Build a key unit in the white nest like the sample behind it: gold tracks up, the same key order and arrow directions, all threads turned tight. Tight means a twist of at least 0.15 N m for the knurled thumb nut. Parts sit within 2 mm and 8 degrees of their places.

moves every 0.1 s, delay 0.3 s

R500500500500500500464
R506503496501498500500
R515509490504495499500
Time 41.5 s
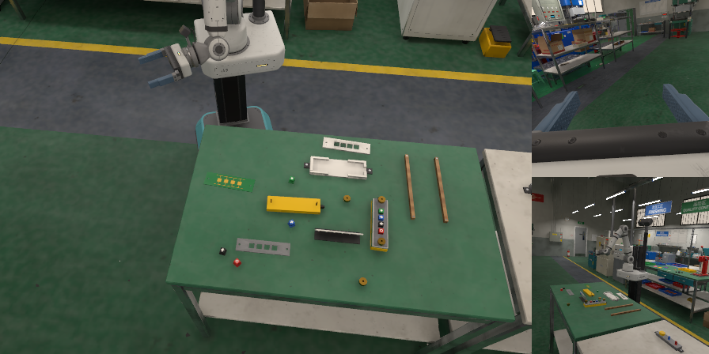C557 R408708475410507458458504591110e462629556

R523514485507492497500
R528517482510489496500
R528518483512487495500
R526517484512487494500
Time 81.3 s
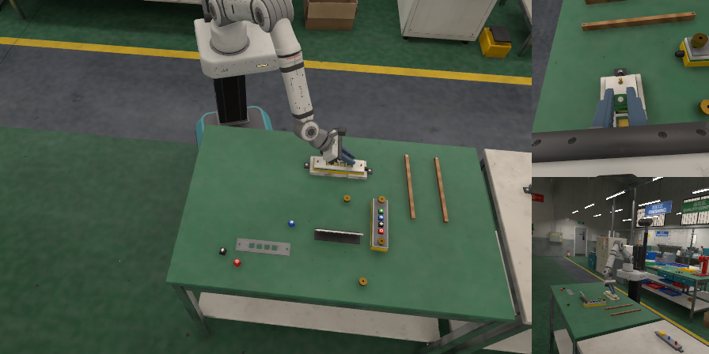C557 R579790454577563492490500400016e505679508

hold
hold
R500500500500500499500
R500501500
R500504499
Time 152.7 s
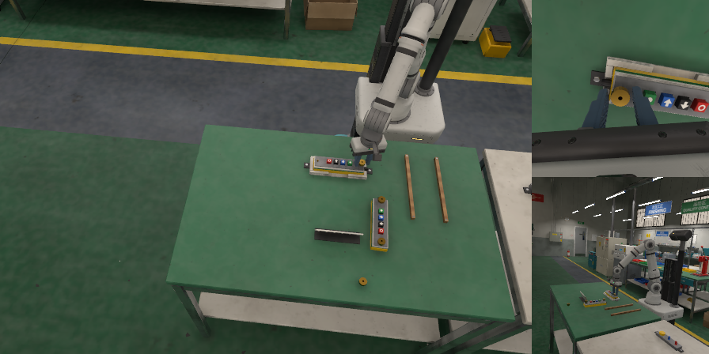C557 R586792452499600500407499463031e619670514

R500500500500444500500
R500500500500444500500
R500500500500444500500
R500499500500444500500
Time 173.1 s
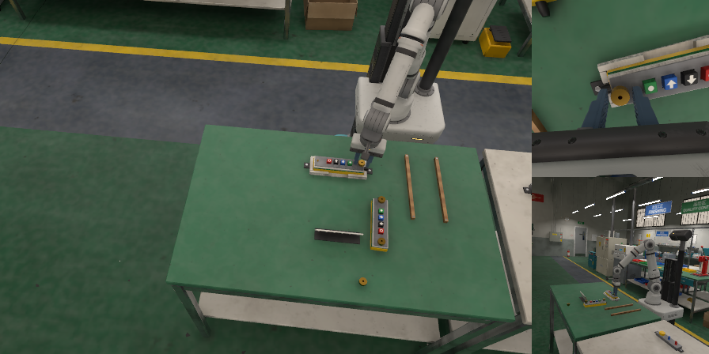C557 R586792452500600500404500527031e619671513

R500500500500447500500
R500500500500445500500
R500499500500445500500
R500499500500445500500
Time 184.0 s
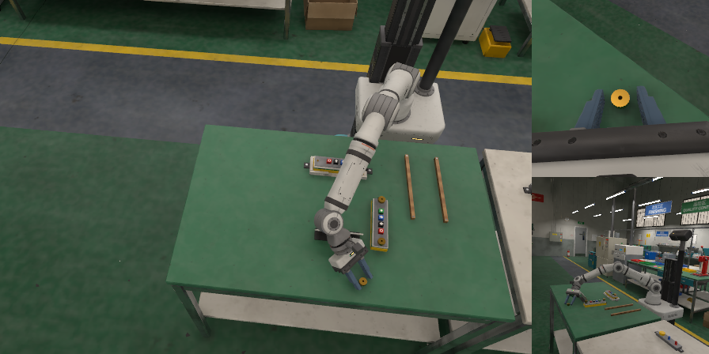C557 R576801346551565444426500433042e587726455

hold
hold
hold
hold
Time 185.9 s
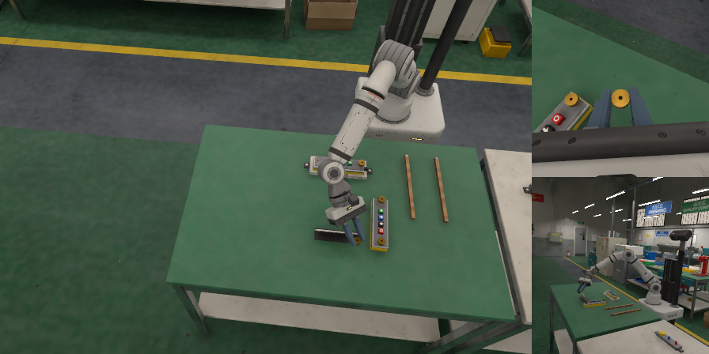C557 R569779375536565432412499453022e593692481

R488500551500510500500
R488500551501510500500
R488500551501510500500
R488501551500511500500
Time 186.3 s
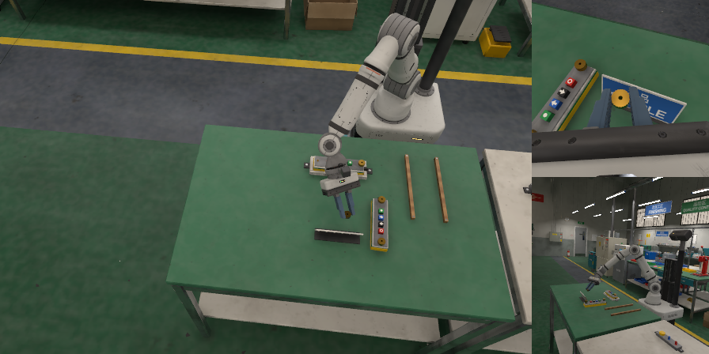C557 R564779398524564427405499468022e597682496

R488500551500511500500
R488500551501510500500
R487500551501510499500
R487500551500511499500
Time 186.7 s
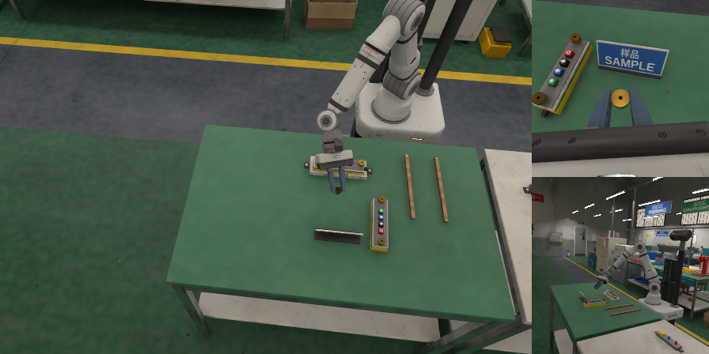C557 R558779420512564424401500484022e601676509

R487500551500511500500
R488501552501510500500
R488502550501509500500
R489507543500506500500
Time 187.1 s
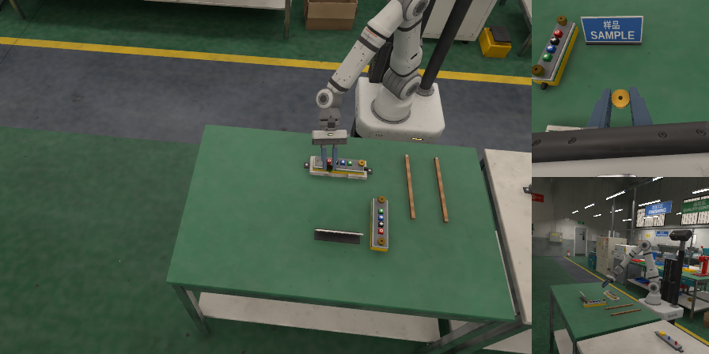C557 R553779443500564424400500500022e606672520

R491513533500503500500
R494517519
R498516507
R500510501
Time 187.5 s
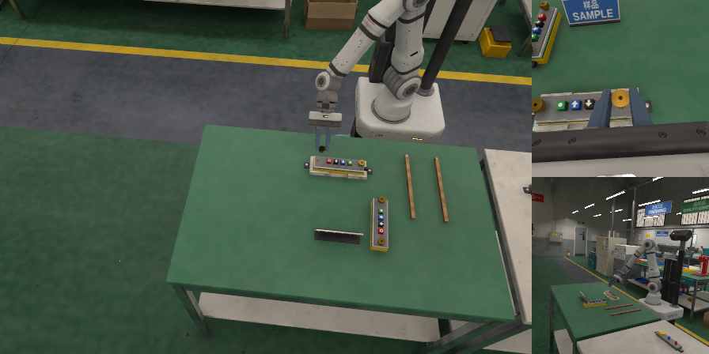C557 R548782462493565424400501509022e607671526

hold
hold
hold
hold
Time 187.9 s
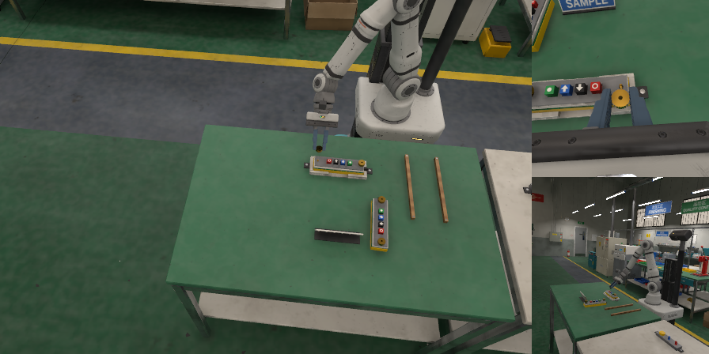C557 R548787464493565424400501509022e603672525

R499501496
R499502492
R499503488
R499502486
R498502486
R498502488
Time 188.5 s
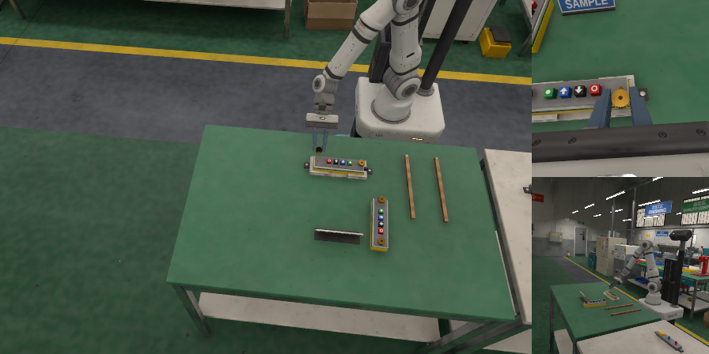C557 R548787461493565424400501509022e601673524

R499503493
R500504498
R500505500
R500505500
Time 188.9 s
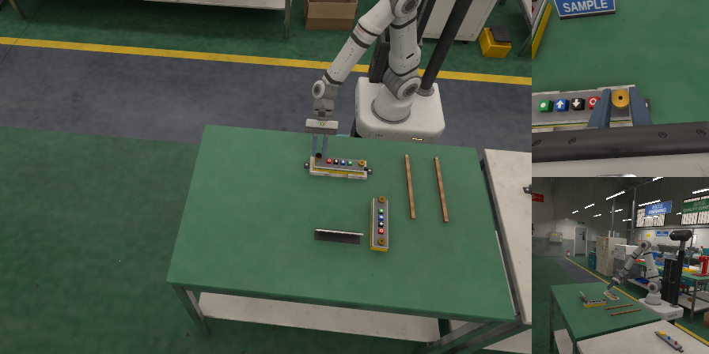C557 R547788456493565424400501509022e599673521

hold
hold
R500501501500500500511
hold
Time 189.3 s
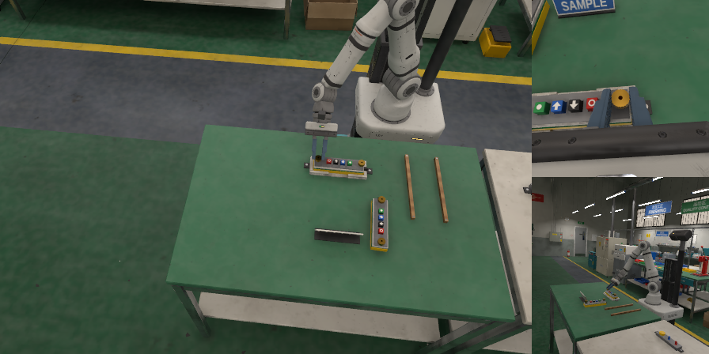C557 R547790455493565424400500509023e598674521

hold
R500500500
R500499500501500500500
R501499500503499500500
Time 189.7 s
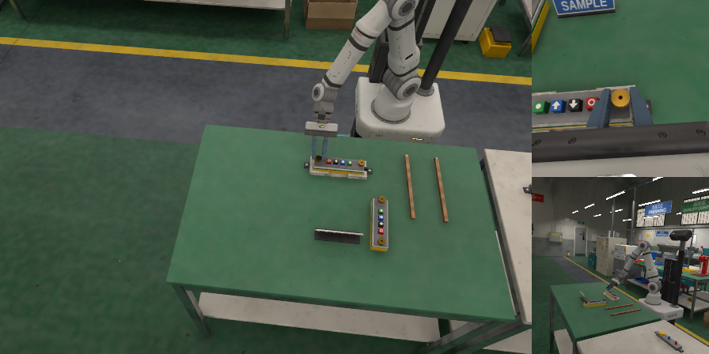C557 R547791456493564424400500509033e598674521

R501500500506497499500
R501500500510496499500
R500500500514494499500
R501499500516493499500
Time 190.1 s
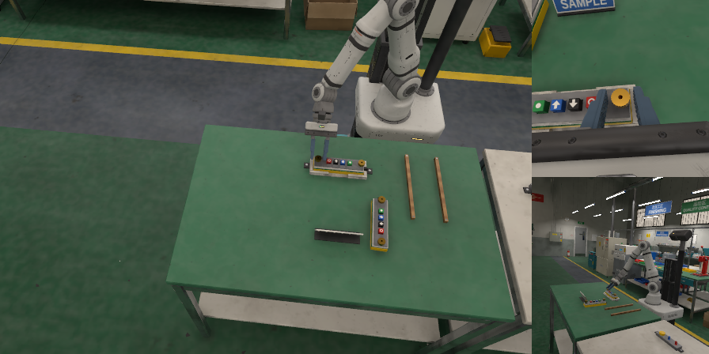C557 R547790456494567426400500508034e599674521

R500499500517493500500
R500500501517494501500
R500501501516494501500
R500501501516493500500
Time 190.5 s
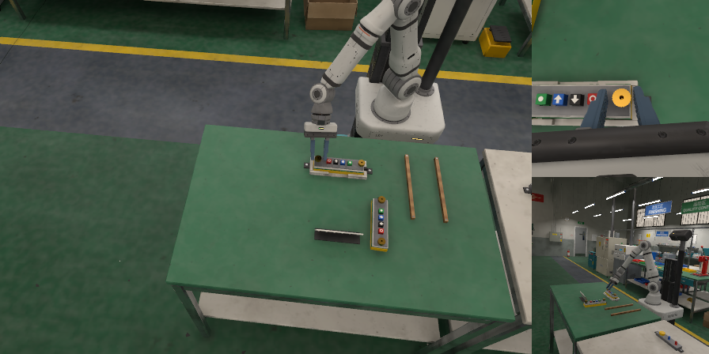C557 R547790456501581441400500499034e602673519

R500501502517493501500
R500502502517493502500
R500502502517493502500
R500502502516494502500
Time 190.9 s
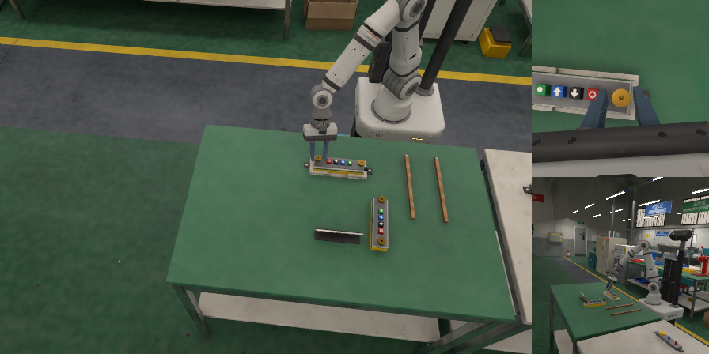C557 R547791456504593463401500489034e602673516

R500502502515494503500
R500502501512495503500
R499501501509496502500
R499501501506498501500
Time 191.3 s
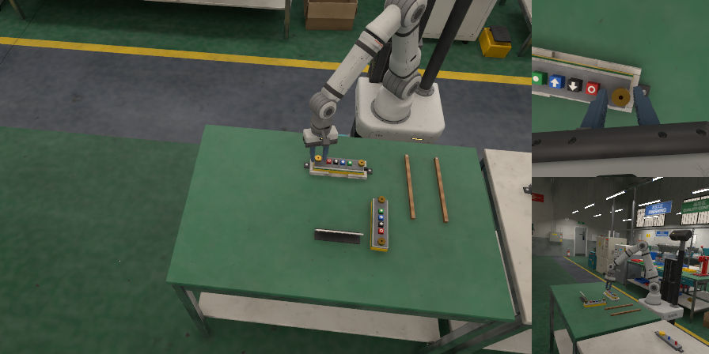C557 R547791457503599487402500480034e602675510

R500500501504499501500
R501500500502499501500
hold
hold
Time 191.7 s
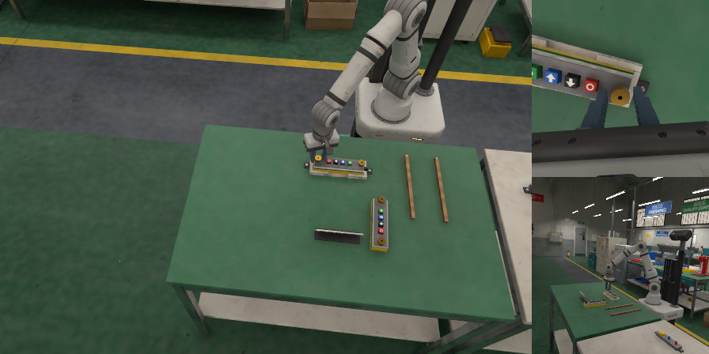C557 R547792457500600499403500475034e601676508

hold
R499500500500479500497
R499500500500459500500
R500500500500451500500
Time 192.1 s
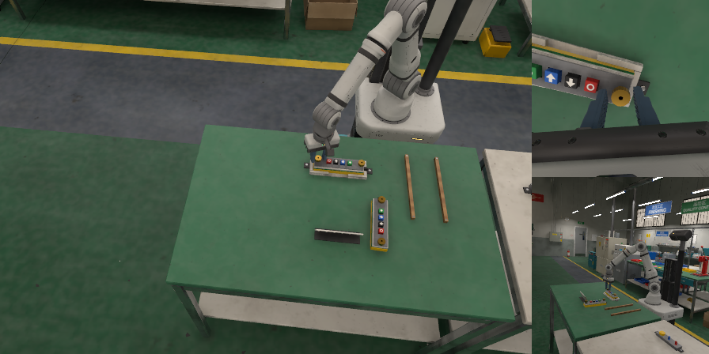C557 R547792457499600500403500474034e601676507

R500500500500451500500
R500500500500451500500
R500500500500450500500
R500499500500450500500
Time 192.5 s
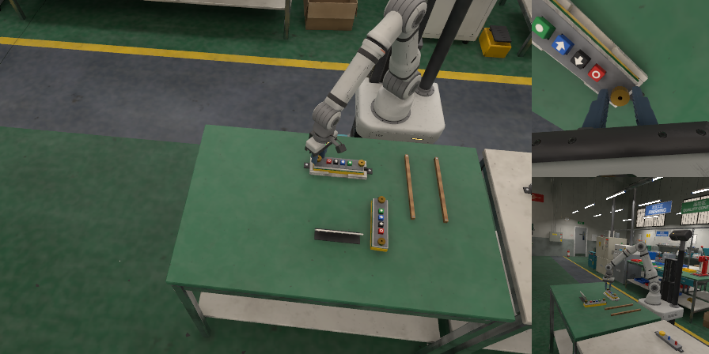C557 R547792457499600500440500420031e601676507

R500499500500451500500
R500500500500451500500
R500500500500450500500
R500500500500450500500
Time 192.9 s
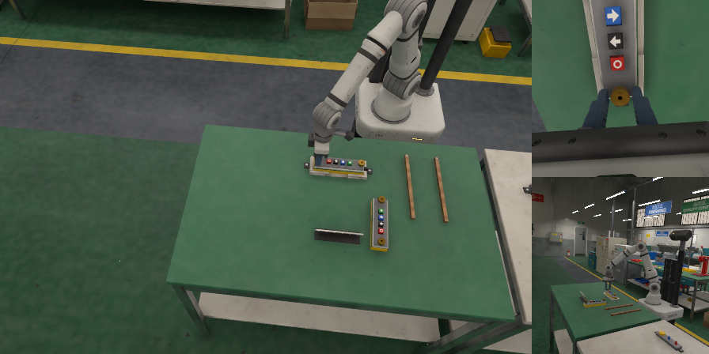C557 R547792457499600500510500400031e601676507

R500500500500451500500
R500500500500451500500
R500500500500450500500
R500500500500450500500
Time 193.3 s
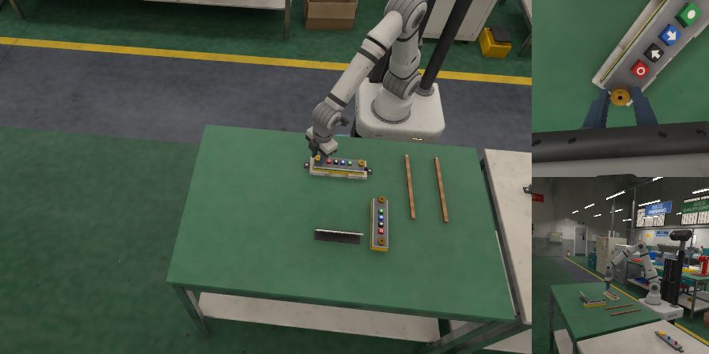C557 R547792457499600500575500433031e601676507

R500500500500454500500
R500500500500471500500
hold
hold
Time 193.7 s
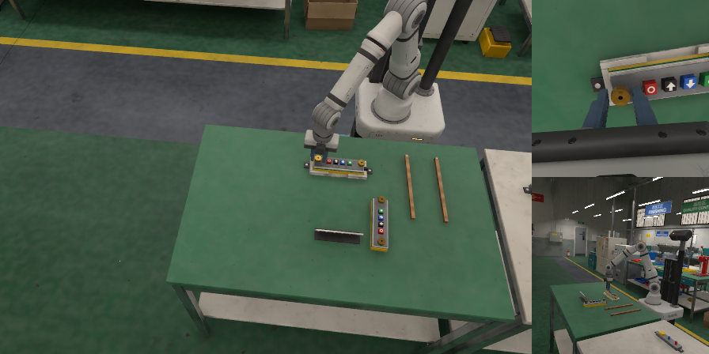C557 R547792457500600500600500500031e601676507

R500499500500500500470
hold
hold
hold
hold
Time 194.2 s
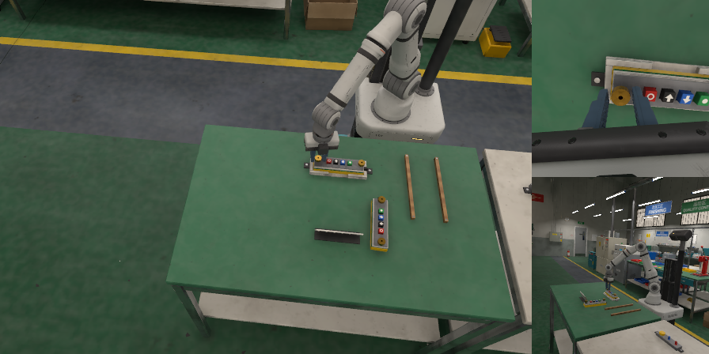C557 R547792457500600500600500509030e601676507

hold
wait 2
R500500500500521500500
R500500500500543500500
R500500500500551500500
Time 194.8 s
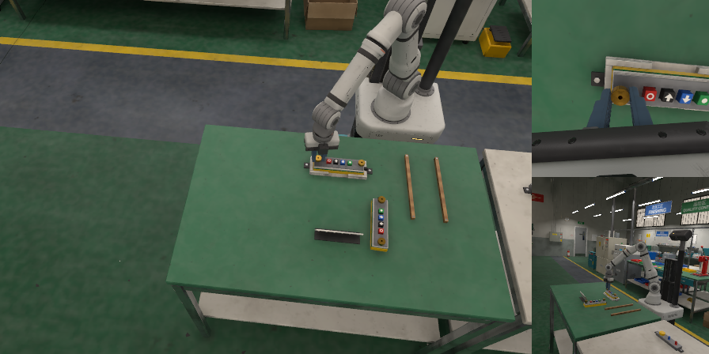C557 R547792457500600500600500509023e601676507

R500500500500551500500
R500500500500551500500
R500500500500551500500
R500500500500551500500
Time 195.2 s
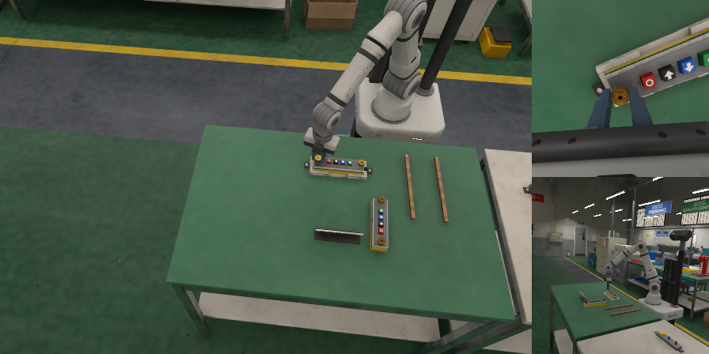C557 R547792457500600500582500443023e601676507

R500500500500551500500
R500500500500551500500
R500501500500551500500
R500501500500551499500
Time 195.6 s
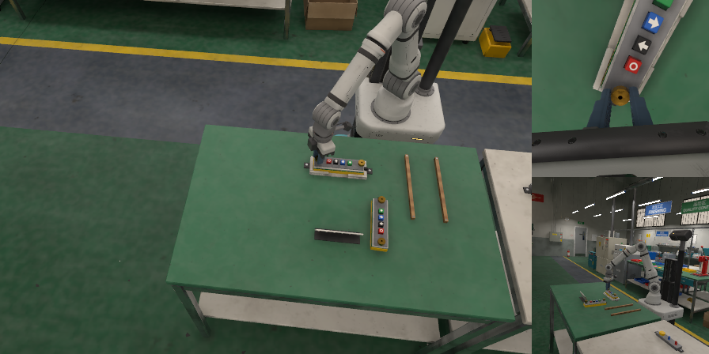C557 R546792457499600500520500402023e601676507

R500501500500551499500
R500501500500551500500
R500501500500551500500
R500501499500551500500
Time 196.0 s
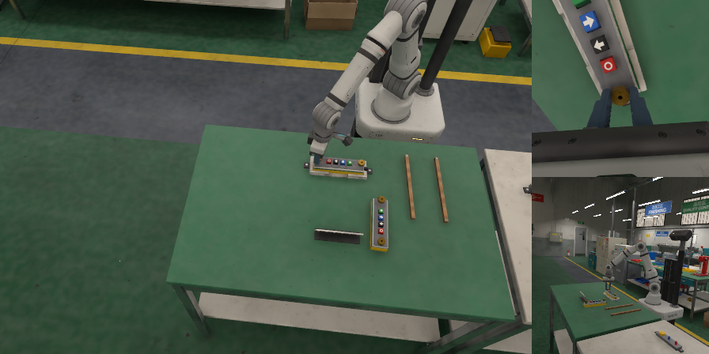C557 R546792457500600500447500415023e601676507

R500501499500552500500
R500501500500552500500
R500501500500551500500
R500501499500551500500
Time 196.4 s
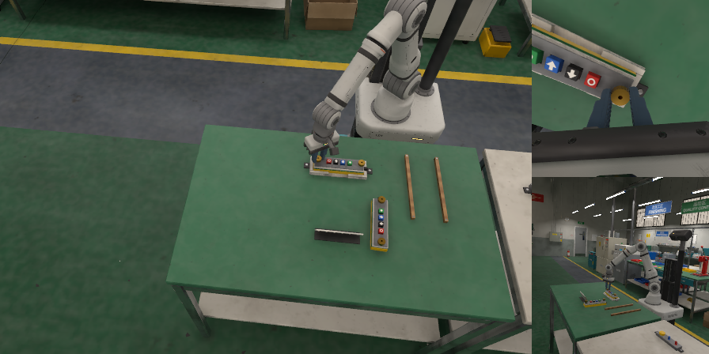C557 R547792457499600500403499476023e601676507

R500501499500548500510
R499501500500530499508
hold
R500500500
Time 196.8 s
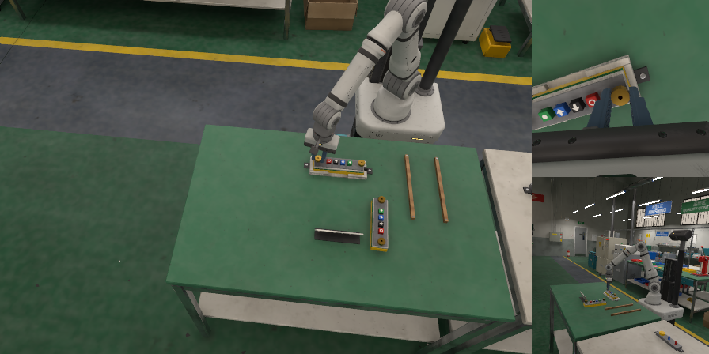C557 R547792457499600500413499548023e601676507

R501499500500496500500
R500500499500477501500
R500500499500456501500
R501500500500446500500
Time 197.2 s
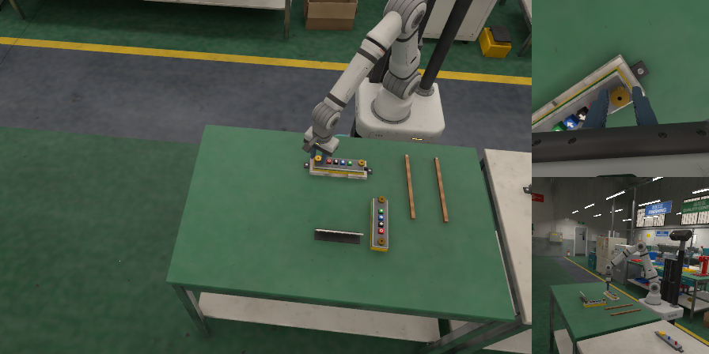C557 R547792457500600500416500555031e601676507

R500500500500444500500
R500500500500444500500
R500500500500444500500
R500499500500444500500
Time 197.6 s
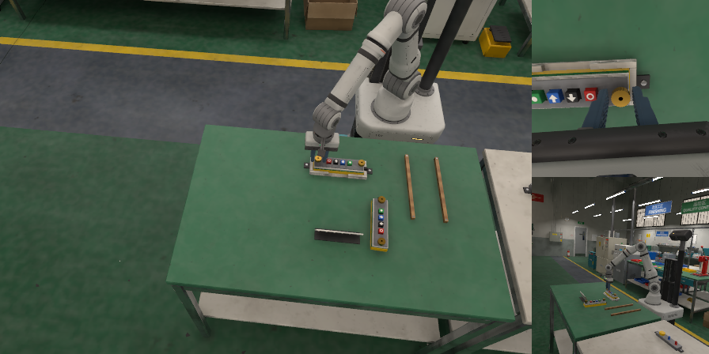C557 R547792456499600500401499484031e601676507

R500500500500444500500
R500500500500444500500
R500500500500444500500
R500499500500445500500
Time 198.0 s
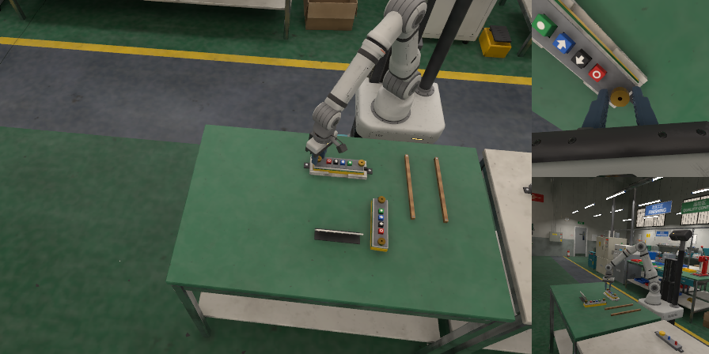C557 R547792456499600500446500416031e601676507

R500499500500445500500
R500500500500444500500
R500500501500444500500
R500500501500444500500
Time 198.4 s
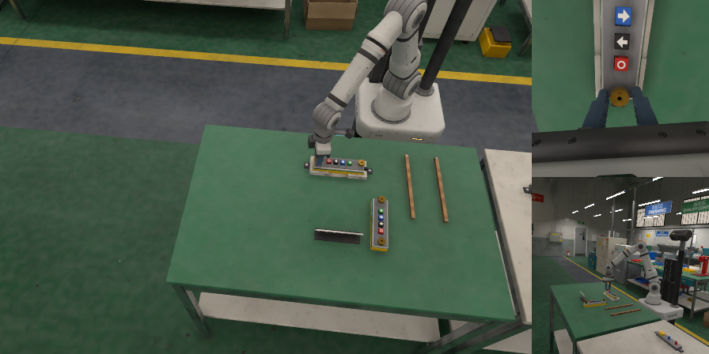C557 R547792456499600500525500403031e601676507

R500500500500444500500
R500500500500444500500
R500500500500444500500
R500499500500444500500
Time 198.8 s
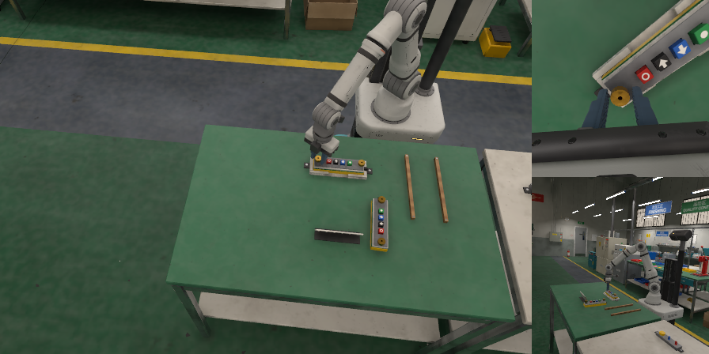C557 R547792457500600500589500454031e601676507

R500500500500444501500
R500500500500444501500
R500500500500444500500
R500500500500444500500
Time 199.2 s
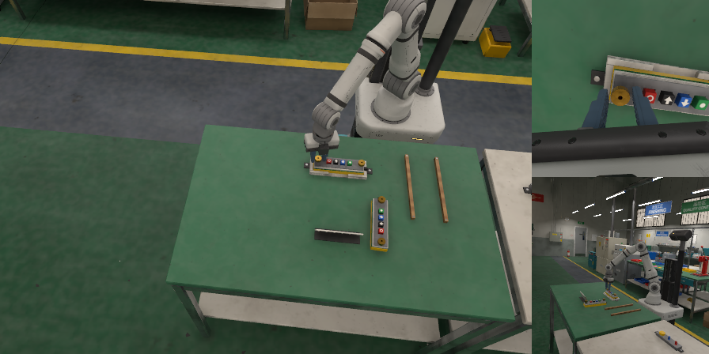C557 R547792456500600500593500536031e601676507

R500500500500445500500
R500499500500445500500
R500499500500444500500
R500500500500444500500
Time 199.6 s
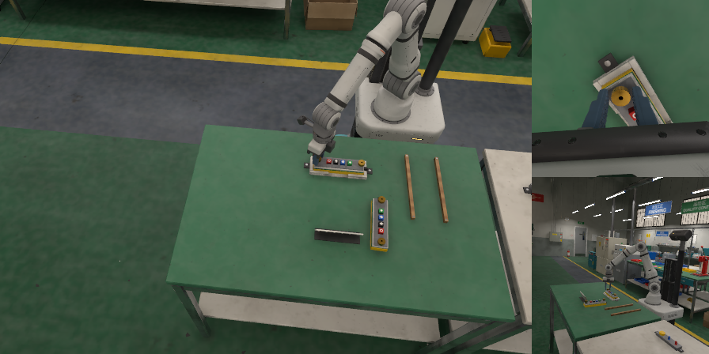C557 R547792457500600500536500593031e601676507

R500500500500448500500
R500500500500467500500
hold
hold
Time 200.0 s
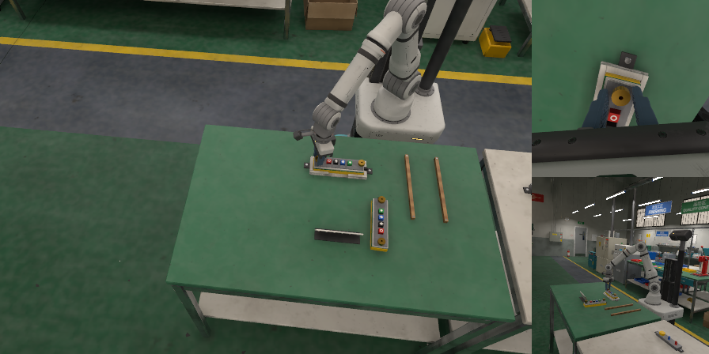C557 R547792456500600501457499590031e601676507

R500500500500500500469
hold
hold
hold
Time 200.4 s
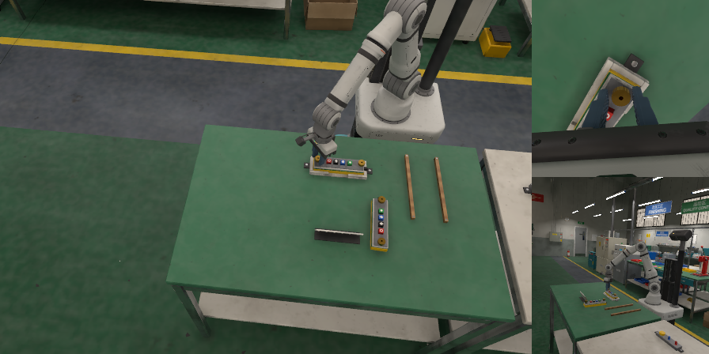C557 R547792456499600501448499585031e601676507

hold
hold
R500500500500523500500
R500500500500547500500
R500500500500555500500
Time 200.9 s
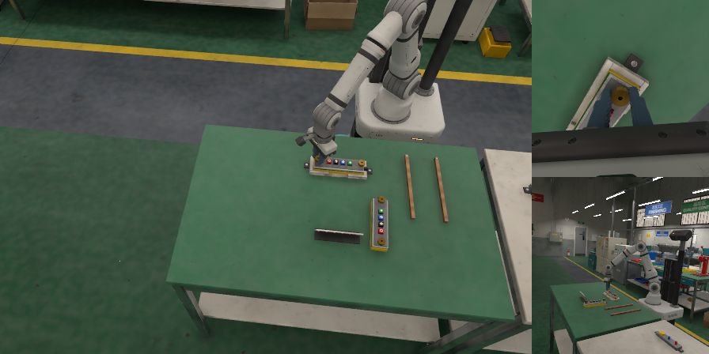C557 R547792457499600501448499585023e601676507

R500500500500556500500
R500500500500556500500
R500500500500556500500
R500500499500556500500
